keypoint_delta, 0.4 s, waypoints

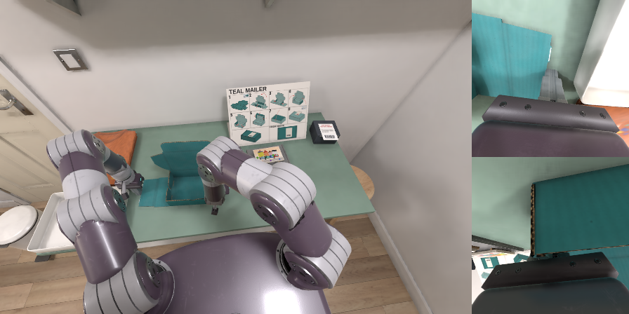R -76 814 428, -2 78 62, -100 4 -7, 13. L -443 827 395, -1 100 0, -100 -1 -5, 0. Base. Head -10 54. Camera 839, 0 81 58, 100 0 0

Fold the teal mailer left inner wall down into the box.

R499504499496497502514498504 L506488500496499500506499501 B500500500
